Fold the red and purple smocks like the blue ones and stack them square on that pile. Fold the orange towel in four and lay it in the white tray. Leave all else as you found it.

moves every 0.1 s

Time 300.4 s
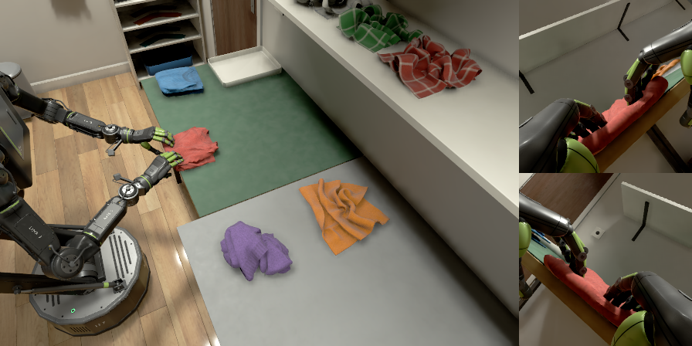C549 R414751477543566561538425554065t515507624i521587625m504586625r487586621l472589609e357732364 L404750501575566494435576505065t515493624i521413626m504413626r488414622l472411609e282729532

R491502496i500493500 L490505495i500509499
R492501496r501500500 L490505495
R493501497 L492505496i500509499m500509499
R494501497 L493504497r501500501
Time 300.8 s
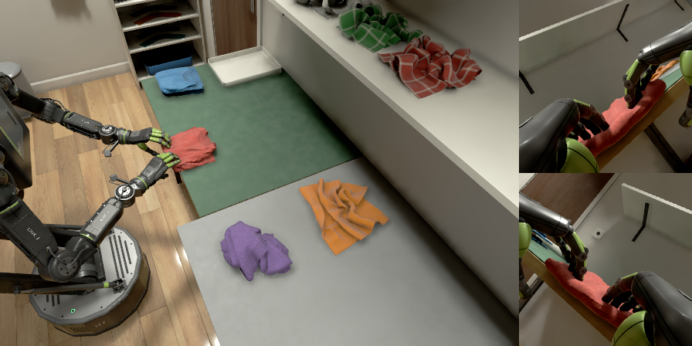C549 R412751476543566561539425554064t515507624i521585625m504586625r488587621l472589609e355732363 L401750499575566494434575505064t515493624i521415625m504413626r487413621l472411609e280729533

R495501498 L494504497
R497501499 Li500506500
Rm501500501 Li500504500m500508498
Ri501498500
Li500503500
Ri500499499r499500500 Li500502500
Ri500500499 Li500501500
hold
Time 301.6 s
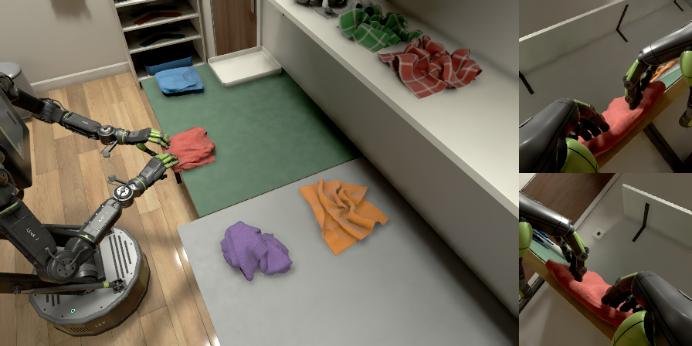C549 R411751476543567561539425554064t515507624i521584625m504586626r487587621l472589609e354732362 L401750499575566494434575505063t515493624i521416625m504414625r488413622l472411609e279729533

Ri500501500m499500500 Li501501500
Ri500500501 Lm501507500
Ri500500501 Li501500501
Ri500500501r500499501 Lm501507500
hold
R500500500 Li500501500
Ri500501500m500499499 L499504499
hold
Rr501499499 Li499500499
Ri501501500m501499500
Lm500508499
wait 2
Li500501501
R500499500t500510500i500492499m500490500r499490500l500491500 L499503499t500490500i500511501m500503500r500509500l500511500
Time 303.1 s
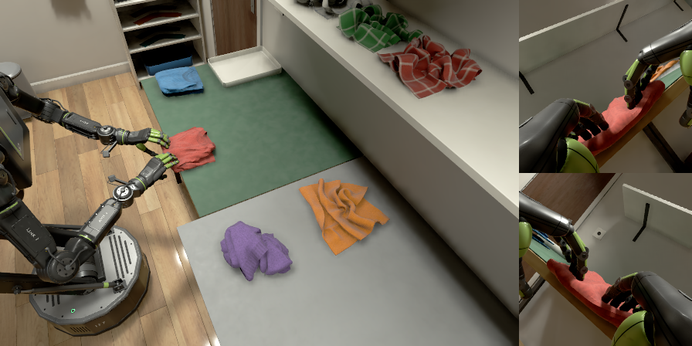C549 R410751476543567561539425554064t515507624i521586626m505587625r488587621l472589609e355732362 L400750499575566494434575505064t515493624i521414625m504413625r488413622l472411609e279729533

R500498500501500499500t500512500i500489500m500488500r499488500l500488500 L500502499500500500500t500487500i500513500m500501500r500511500l500513500
R501497501503500498500t500512500i500488500m499488500r500488500l500490499 L501500499500500498500t500488500r500512500l500511500
R501496502504500498500t500504500i500498500m500499500r500496500l500497500 L502498499500501496500t500499500i500500499m500503500r500503500l500499500
R502495502504500497500t500499500i500498500m500498500r500498500l500498500 L503496499499501495500t501493499i500504500m500507500r500503499l500499500
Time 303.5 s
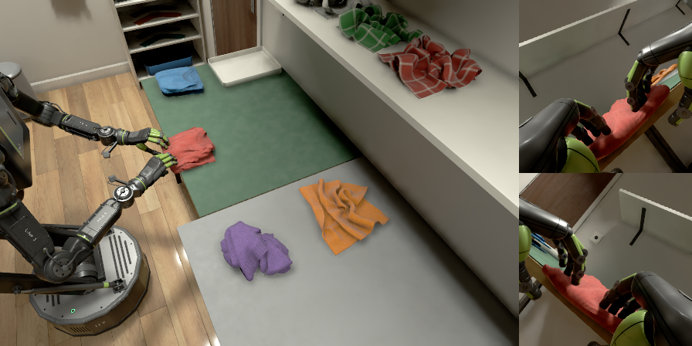C549 R411750476544563564536422552041t515519624i521575625m504576625r487575622l472577609e350735364 L401749499578563493437578506048t515481624i521422625m504415625r488423622l472423609e277732529

R503494502505500496500t499500500i500498500r500495500l500495500 L504494498499500494500t500498500i500505500m500508500r500504499l500502500
R504493502505500497500t500511498i500492499m500495499 L506492499499500494500i500505500m500511500
R504493502505500497500t500502500i500499500m500499500l500497500 L507492500499500494500i500504500m500505500r500503500e500522436
R505494502504500496500t501510498i500495499m500497499r500497500l500497500 L505495502500500495500m500505500e504518430
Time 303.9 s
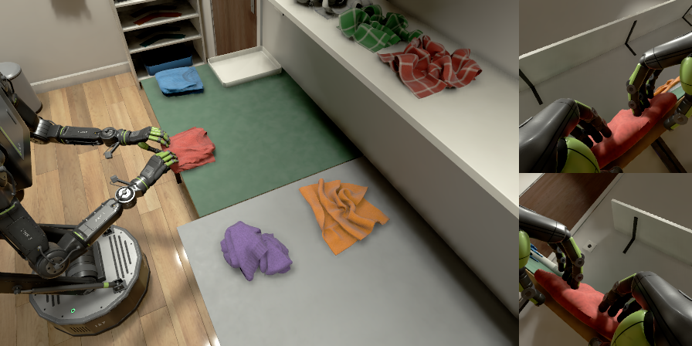C549 R413747478547556568532417546033t515524624i521571625m504573625r488570622l472572609e340740371 L404746499583556492445583505038t515479624i521426625m504425625r488427621l472425609e276741508

R505496502504500497500t500497501i500502501m500499501r500502500l500503500 L503498503500499496500t501492499i500504500m500501500r500504500l500504500
R505496502504500498500r500503500l500503500 L504496503500499496500t500499500i501500500m500502500r499500500l501500500
R503497502503500498500 L504496502499500496500t500501500r500499500l500499500
R502497501 L502497501499500497500i500499500e504500494
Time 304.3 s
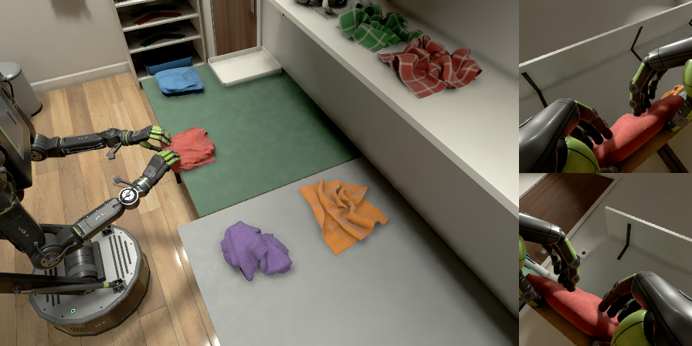C549 R415745478549550571529414541035t515522624i521572626m504573626r487572622l472574609e333742380 L405746500586551492449586504034t515477624i521428625m504427625r487428621l473426609e279743493

Le501500501
L500499500
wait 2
L500499500
hold
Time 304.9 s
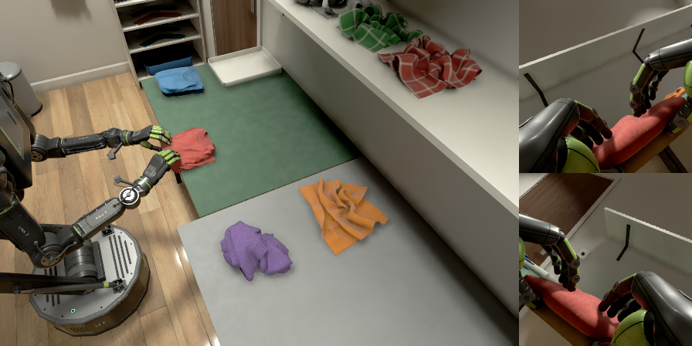C549 R415745478550550571529413541036t515522625i521572626m504572626r487573622l472574609e334742380 L406745500586550492450587504036t515478624i521428625m504427625r488427621l472425609e279743493

R500500501 L500499500
R501500501
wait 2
R499499500 L500499500
Rt500504500i500495500m500496500r500496500l500496500 Lt500497500i500503500m500503500r500503500l500503500
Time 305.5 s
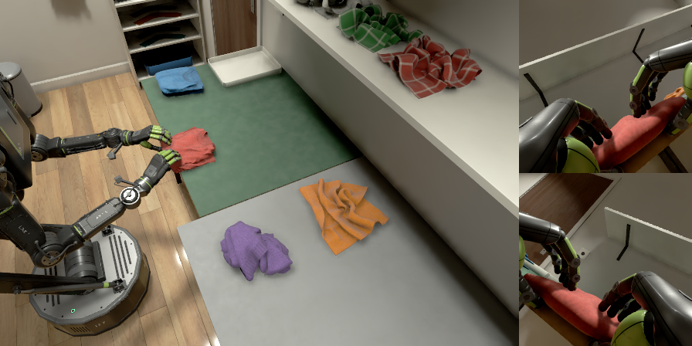C549 R416745479550550571529413541036t515522625i521572626m504572626r487573622l472574609e334742381 L406745500586550492450587504036t515478624i521428625m504427625r488427621l472425609e279743493

Rt500506500i500493500m500494500r500495500l500495500 Lt500495500i500505500m500505500r500505500l500505500
Ri500493500m500494500r500495500l500495500 Lm500505500
Rt500505500i500493500m500494500r500495500l500495500 Lt500496500i500505500m500505500r500505500l500505500
Rt500505500i500493500m500494500r500495500l500495500 Lt500496500i500505500m500505500r500504500l500505500
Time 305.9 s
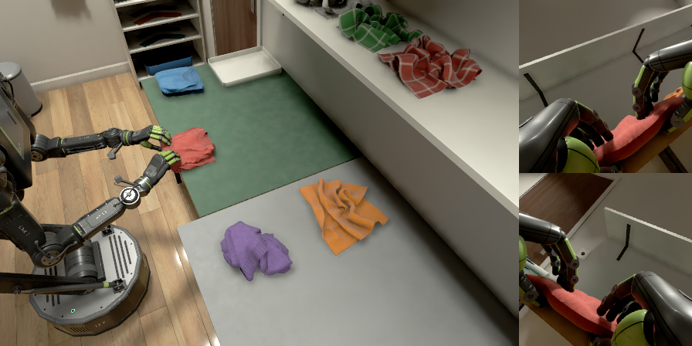C549 R416745479550550571529413541022t515528625i521565626m504566626r488567622l472569609e334742380 L406745500586550492450587504026t515474624i521433625m504433625r488432621l472430609e279743493

Ri500492500m500494500r500495500l500495500 Li500505500m500505500r500504500l500505500
Rt500504500i500492500m500494500r500495500l500495500 Lt500496500i500505500m500505500r500504500l500506500
Rt500505500i500492499m500494499r500495500l500495500 Lt500496500i500506500m500506500r500504500l500506500
Rt500505500i500491499m500494500r500495500l500495500 Lt500496500i500506500m500506500r500505500l501506500
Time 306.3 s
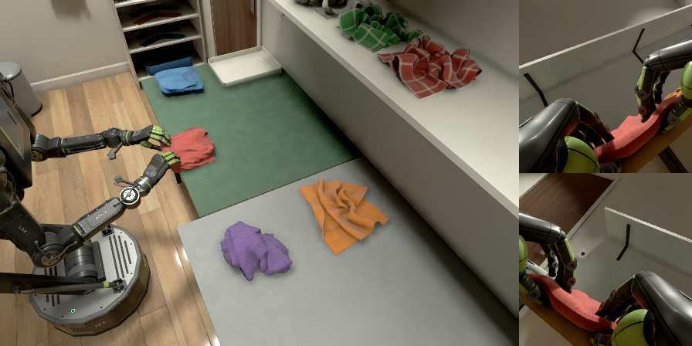C549 R415745479550550571529413541010t515532625i521556626m504558626r487561622l472562609e334742380 L406745500586550492450587504017t515470624i521438626m504438626r488438621l472438609e279743493

Rt500506500i500492499m500494500r500494500l500495500 Lt500495500i500507500m500506500r500505500l501506500
Rt500506500i499492498m500494500r500494500l500495500 Lt500495500i500508499m500507499r500505500l500506500
Rt500508499m500493499r500494500l501495500 Lt500494500i500509499m500508499r500505500l500506500
Rt500504499m500493499r500494499l501494500 Lt500493499i500509498m501508498r500505500l500506500
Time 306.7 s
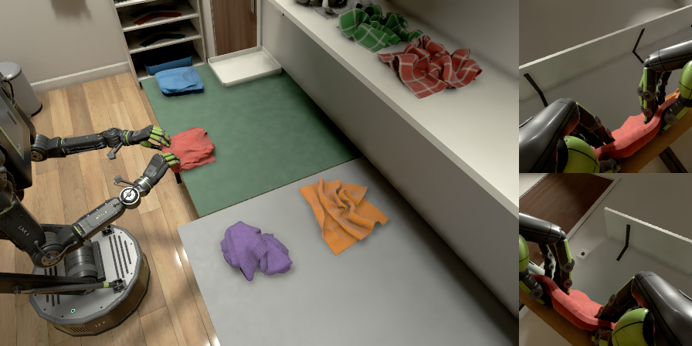C549 R415745479550550571529413541003t515534626i521551626m504553627r487554622l472556609e334742380 L406745500586550492450587504011t515469625i521443627m503443627r488444622l472445610e279743493

Rt501514496i499493497m500495497r500493499l500493500 Lt500497499i500505499m501509498r500505500l500506500
Rt502524492i499488495m500493496 Lt500488497i499509497m501506497r500508500
Rt503533487i498483493m501491495 Lt501478493i498514495m500508496
Lt502469488i498519492m501510494
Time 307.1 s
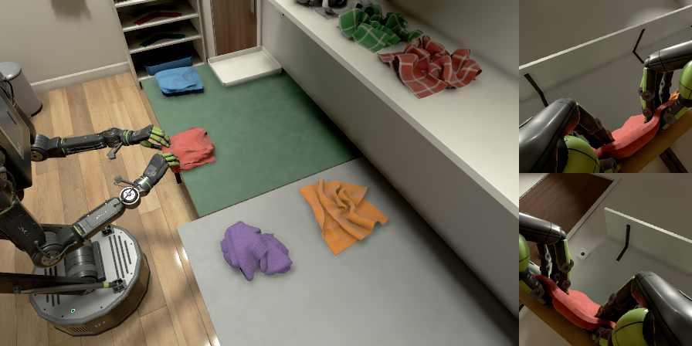C549 R415745479550550571528413541001t515536626i522552626m503553627r487549622l472549609e334742381 L406745500587550492451587504008t516467625i521444627m504445627r487450623l472451610e279743493

Rm501490495 Lt502470488
Rt503532486i497482492m501489494
Lr501506497
hold
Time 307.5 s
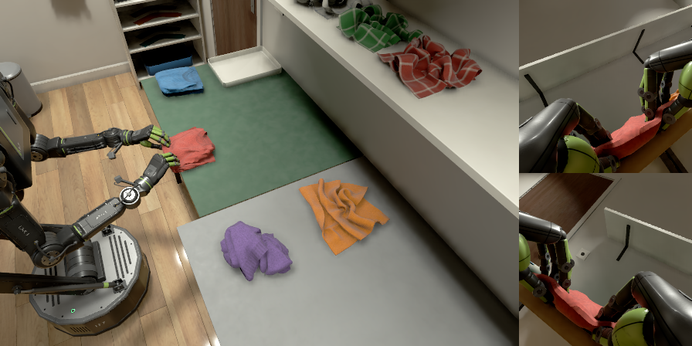C549 R415745479550550571528413541001t515536626i520551626m505553627r487549622l472549609e334742381 L406745500587549492451587504006t515465625i520443627m505445627r487450623l472451610e279743493

Lm500511495
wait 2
Li500520492
hold
Lt502471488
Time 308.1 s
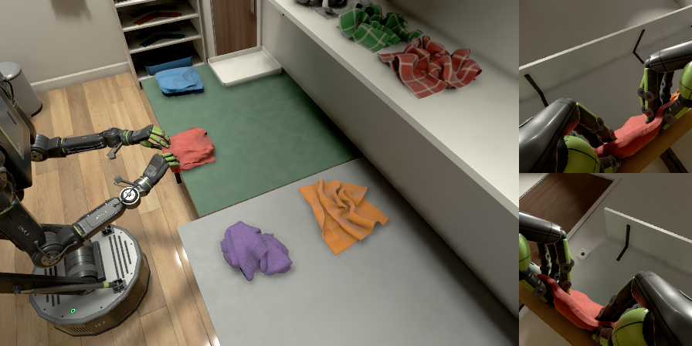C549 R415745479550550571528413541001t515536626i520551626m505553627r487549622l472549609e334742381 L406745500587549493451587504006t517466625i528446626m504444627r487451622l472451610e279743493

Li492517493
hold
hold
R498500499 L498502500i496519492
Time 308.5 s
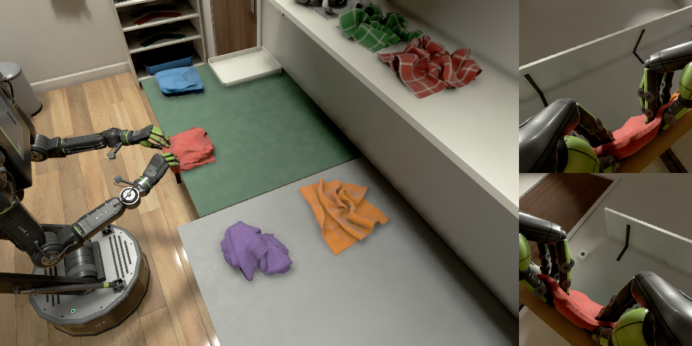C549 R415745479550550571528413541001t515536626i520551626m505553627r487549622l472549609e334742381 L406745500587549492451587504006t515466625i522445627m504445627r487451622l472451610e279743493

R495500498501500500500 L495502499500500500500
R492500496 L491501497e491500498
R489499495501500499500 L488501495500500499500e488500497
R488499495 L488501494
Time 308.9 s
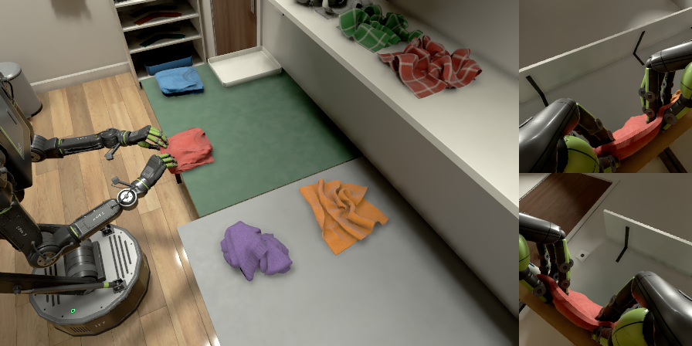C549 R413745477550549572528413540001t515536626i520551626m505553627r487549622l472549609e329743380 L403745499587548492452588504006t515466625i523445627m504444627r487451622l472451610e276743492

R489499495501500499500 L489501495500500499500
R492499496501500499500 L491500496500500499500
R495499497 L494500497e494500497
R497499498501500500500 L497500498e497500501
